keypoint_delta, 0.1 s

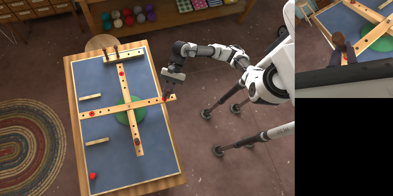R 87 933 329, -28 54 -79, -96 -8 28, 13. Base. Camera 1062, 0 95 32, 100 0 0

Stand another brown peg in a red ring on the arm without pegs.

R500508500487498504512500496
